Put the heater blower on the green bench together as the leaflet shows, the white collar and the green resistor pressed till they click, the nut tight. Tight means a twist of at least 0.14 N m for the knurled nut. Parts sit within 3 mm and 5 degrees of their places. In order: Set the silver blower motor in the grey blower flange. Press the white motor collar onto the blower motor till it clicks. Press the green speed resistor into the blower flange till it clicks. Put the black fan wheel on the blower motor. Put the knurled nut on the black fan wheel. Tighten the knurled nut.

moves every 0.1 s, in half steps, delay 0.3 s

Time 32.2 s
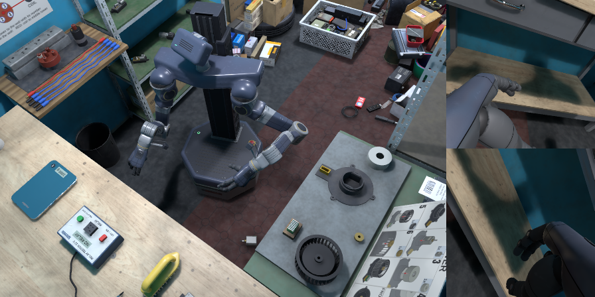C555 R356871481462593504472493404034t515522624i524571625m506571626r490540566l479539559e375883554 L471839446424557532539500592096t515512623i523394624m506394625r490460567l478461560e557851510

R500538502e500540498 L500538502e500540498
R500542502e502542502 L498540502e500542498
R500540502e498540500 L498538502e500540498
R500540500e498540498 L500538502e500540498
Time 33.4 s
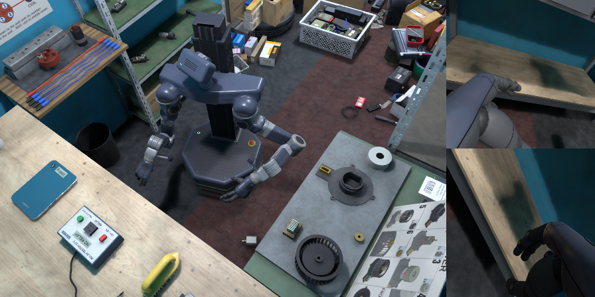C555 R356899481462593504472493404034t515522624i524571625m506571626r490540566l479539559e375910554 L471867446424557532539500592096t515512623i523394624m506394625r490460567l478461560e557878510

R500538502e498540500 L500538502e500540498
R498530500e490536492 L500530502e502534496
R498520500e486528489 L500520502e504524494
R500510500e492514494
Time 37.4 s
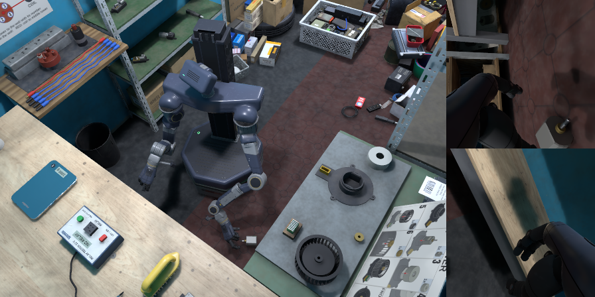C555 R356913481462593504472493404034t515522624i524571625m506571626r490540566l479539559e373925553 L474988428564577496507500600095t515509624i523400626m506398625r490460566l478461560e506906477

hold
L500500498
hold
L500498500
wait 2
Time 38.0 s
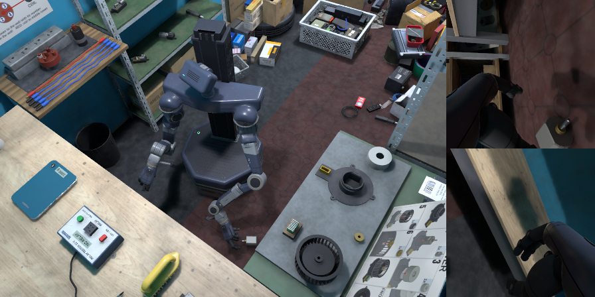C555 R356913481462593504472493404034t515522624i524571625m506571626r490540566l479539559e373925553 L474988428564577495507500600095t515509624i523400626m506398625r490460566l478461560e506906477

L506506502t500495500i501501499m500505500
L514516507500498500500i501508499
L524528511t500495500m500505500
L530536513500498500500t500495500i500504498m500505500
L532538513t500495500m500505500
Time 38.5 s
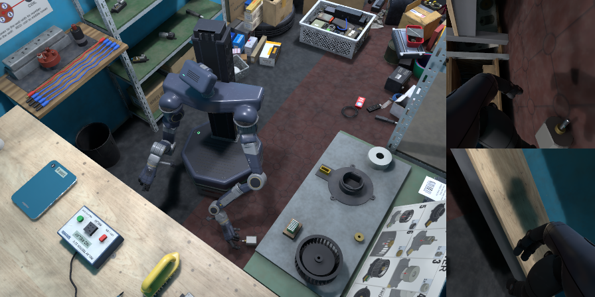C555 R356913481462593504472493404034t515522624i524571625m506571626r490540566l479539559e373925553 L475989428564577496507500600089t515506625i523403627m506400625r490460566l478461560e507906477

L530536511t500489501i500502500m500505500l500500499
L526530507t500499500i500499500m500502500l501500500
L520526503i500499500
L518522501
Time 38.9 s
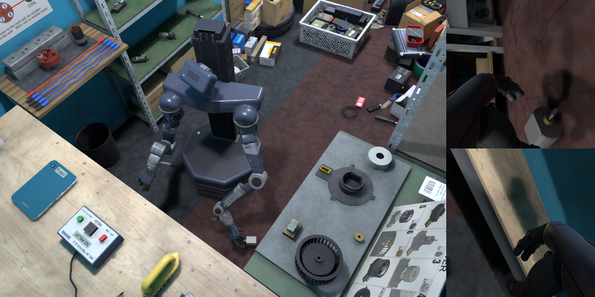C555 R356913481462593504472493404034t515522624i524571625m506571626r490540566l479539559e373925553 L481997431564576497506500600077t515499624i524408625m506407625r490460566l478461560e508909480

L518520499
L518520499
L518520501500498500500e494502502
L514516501
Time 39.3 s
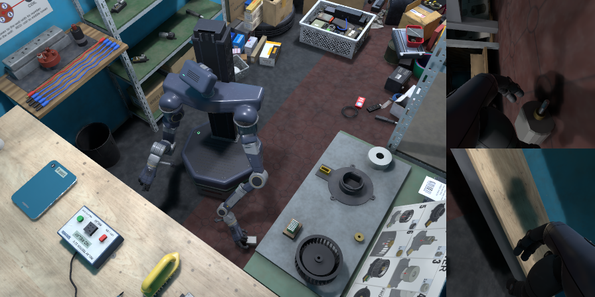C555 R356913481462593504472493404034t515522624i524571625m506571626r490540566l479539559e373925553 L485999431564576496506500600076t515499624i524408625m506408625r490460566l479461560e509911483

L508510498
hold
hold
hold
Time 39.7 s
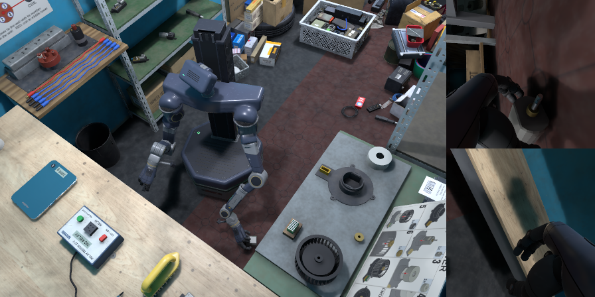C555 R356913481462593504472493404034t515522624i524571625m506571626r490540566l479539559e373925553 L489999431565576497505500600076t515499624i524408625m506408625r490460566l479461560e508911483

L506504500t500492500i500509500m500508500
L510508500t500488500i500512500m500512500
Lt500489500i500512500m500512500
Lt500489500i500512500m500512500
Lt500492500i499504500m500504499
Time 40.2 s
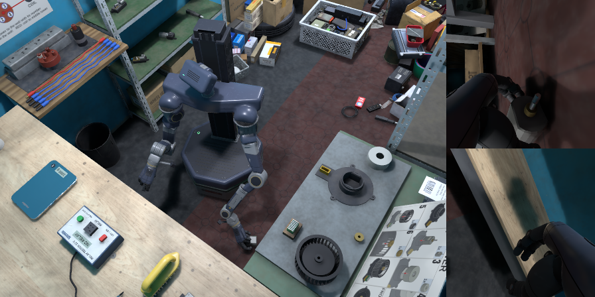C555 R356913481462593504472493404034t515522624i524571625m506571626r490540566l479539559e373925553 L489999431564576497505500600072t515497625i524410625m506410625r490460566l479461560e508912484

Lt502470495i498513499m500513497r500499498l500500498
Lt504451485i498522496m500521493r500500497l500500497
Lt505447481i498526494m500525492
Lt506447480i498529493m499528491r500500497l501500497
L500498500r500500497
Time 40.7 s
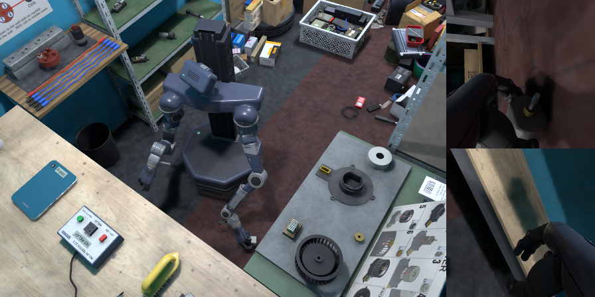C555 R356913481462593504472493404034t515522624i524571625m506571626r490540566l479539559e373925553 L490999431564576497505500600056t515490625i523419626m506418625r490460565l479461559e508912484

L500492500r500500497l501499498
L500480500r500500497l500500498
L500464498
L502450498498500500500t503447479r499499498l500500498
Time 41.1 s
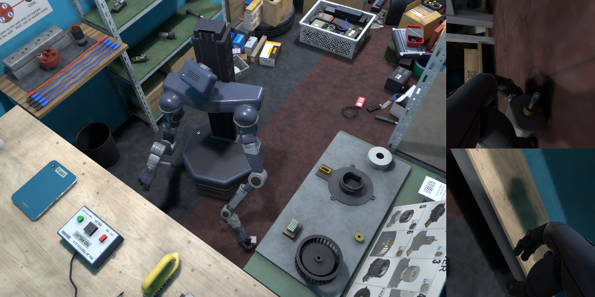C555 R356913481462593504472493404034t515522624i524571625m506571626r490540566l479539559e373925553 L490999431564576497505500600054t515488625i524419626m506418625r491460561l479461555e508912484

L500444500
L500446500e529480487
L500458498t501448480r500499498l500499499
L500472500
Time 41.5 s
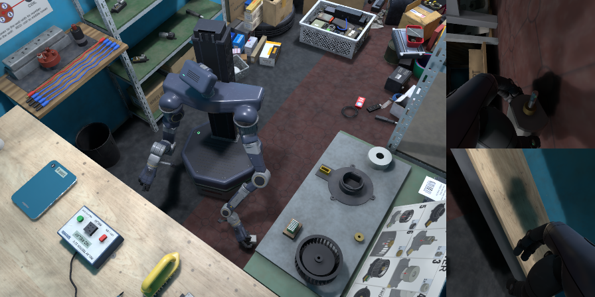C555 R356913481462593504472493404034t515522624i524571625m506571626r490540566l479539559e373925553 L490999431564577497505500600054t518488625i524419626m506419625r490460558l479461553e513910483

L500484500
Lt501448480m500526491r500498499l500499499
hold
hold
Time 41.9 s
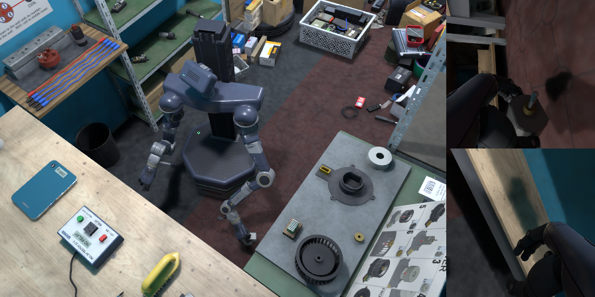C555 R356913481462593504472493404034t515522624i524571625m506571626r490540566l479539559e373925553 L490994431564577497505500600054t518488625i524419626m506419625r490459557l478460552e519907482

L494488502500500504500t501449481i497528494l500499500
L490476504500500508500
L486462505502500512500
L480450507501502518500
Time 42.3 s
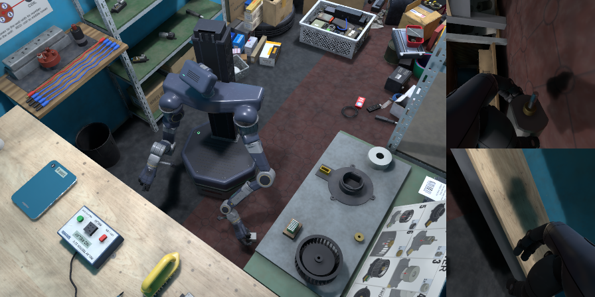C555 R356913481462593504472493404034t515522624i524571625m506571626r490540566l479539559e373925553 L490993431564577497505500600054t517488625i525419626m506419625r490457556l478459551e519906481

L474436509503502526500e548474504
L469426513503502530500e552472506
L467418513503502532500e552474510
L465416513505502534500e547476514
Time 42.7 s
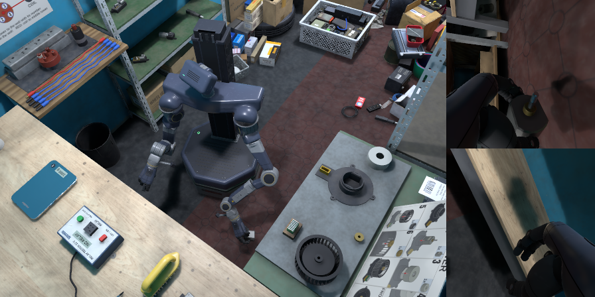C555 R356913481462593504472493404034t515522624i524571625m506571626r490540566l479539559e373925553 L487987432556583497506500600054t516488625i525419626m506419625r490457556l478458551e525904482

L465414513505502536500e543476518
L465414515503502536500e539480520
L465414513503502534500e535484519
L463416515505502534500e529486517
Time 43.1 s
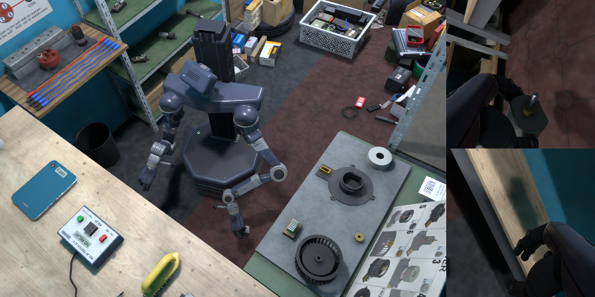C555 R356913481462593504472493404034t515522624i524571625m506571626r490540566l479539559e373925553 L479970435534594499508498600054t515488625i525419626m506419625r490457556l478458551e536898484

L465416513505502536500e527488519
L465418513505502536500e523490519
L465418513503502536500t504450482i497526494m499525492e519492519
L465418515503502536500e515496519
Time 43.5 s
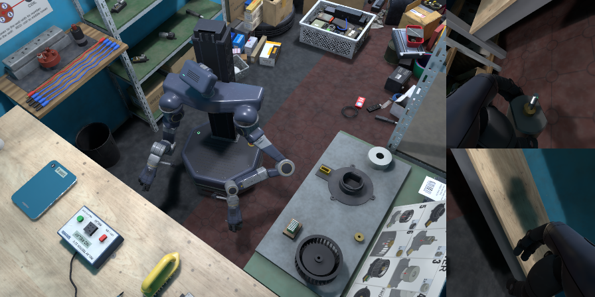C555 R356913481462593504472493404034t515522624i524571625m506571626r490540566l479539559e373925553 L471953438508600501510498600054t514488625i525420626m506419625r490457556l478458551e544895489

L465418515503502534500e513498515
L465418515503502534500e510500512
L467418513505502536500t506449482m500526492e508502512
L465418513505502536500e504504510
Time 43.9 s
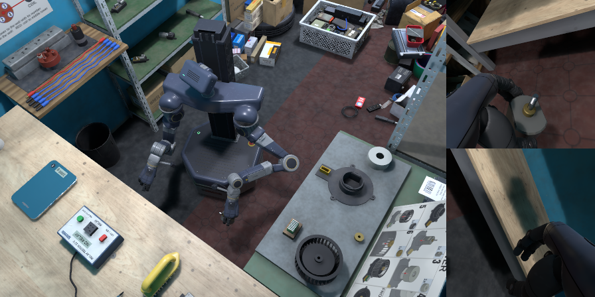C555 R356912481462593504472493404034t515522624i524571625m506571626r490540566l479539559e373925553 L463938441484599504512498599054t513488624i524420626m506419625r490457556l478458551e549893493

L465420515503502536500e500506508
L465420515503502536500e498508506
L467424513505502534500t508449482e494510502
L467428513503502532500e492510500
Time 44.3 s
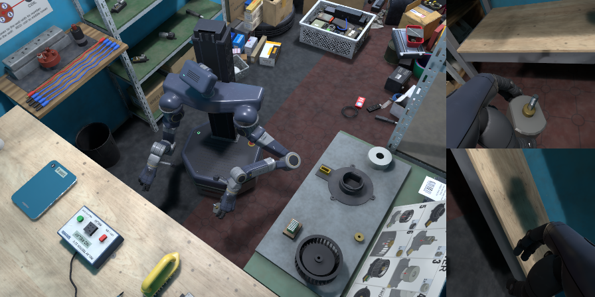C555 R356913481462593504472493404034t515522624i524571625m506571626r490540566l479539559e373925553 L453918444455589508514498599054t512488624i524420626m507419626r490457556l478458551e551894496

L472438511503502528500e492510500
L478450509503502522500e492508498
L484462507501502516500e494506498
L490474506500500512500t508450483e496506500
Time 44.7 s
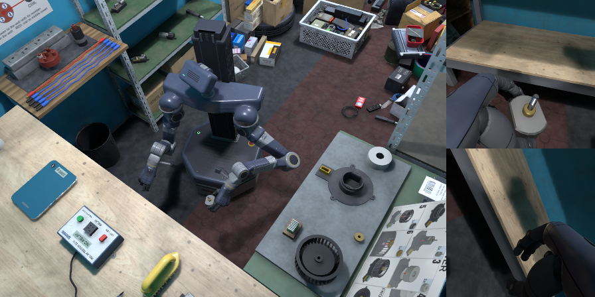C555 R356913481462593504472493404034t515522624i524571625m506571626r490540566l479539559e373925553 L445902447434575511516499599054t513488624i524420626m507419626r490457556l478458551e549896497

L496486504e498504500
L500494502500500502500
hold
Lt508449482
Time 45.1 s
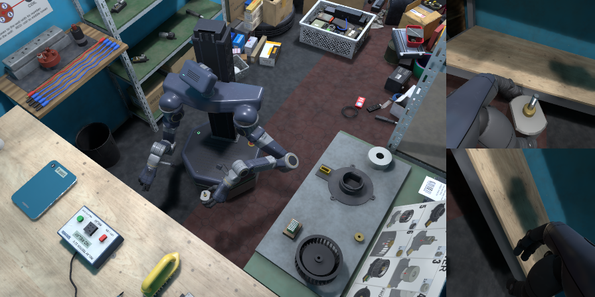C555 R356913481462593504472493404034t515522624i524571625m506571626r490540566l479539559e373925553 L441893449425565513517500599054t513489624i524420626m507419626r490457556l478458551e548897496

L500496500
R500496502 L500492500
R500490502e500490500 L502486500e502486498
R500482500e500482500 L502480502e502480500
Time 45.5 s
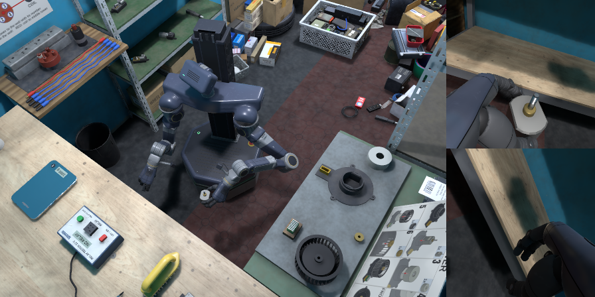C555 R356913481462593504472493404034t515522624i524571625m506571626r490540566l479539559e373925553 L441893449425564513517500599054t514489625i524420626m507419626r490457556l478458551e548898497

R500476500e502476502 L502474502e500476500
R500472502e502472502 L500468502e500470500
R500464502e502466502 L500462500e500464500
R500458500e500460500 L500456500e500458498
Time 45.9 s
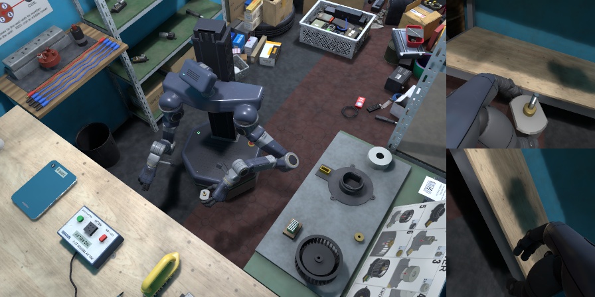C555 R356910481462593504472493404034t515522624i524571625m506571626r490540566l479539559e373923553 L441891449425565513517500599054t515489625i524420626m507419626r490457556l478458551e548895496

R500454500e496456496 L500450502e500456496
R500450502e490454492 L502446502e500452494
R500448502e490454492 L502446502e500452494
R500452502e496456496 L500450500e500454496
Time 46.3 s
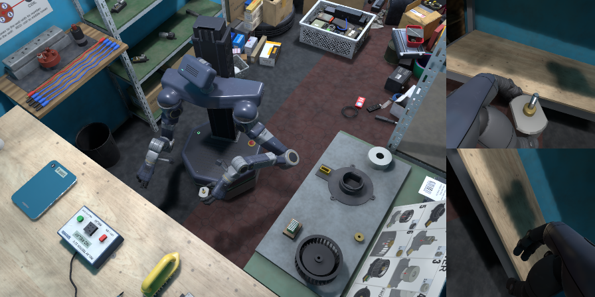C555 R356903481462593504472493404034t515522624i524571625m506571626r490540566l479539559e373915553 L441883449425565513517500599054t515489625i524420626m507419626r490457556l478458551e548888496

R500458502e500458500 L500456502e500458498
R500460502e502460500 L502458502e500460500
R500460500e500460500 L502456502e500460500
R500458500e498458498 L500454500e500458498
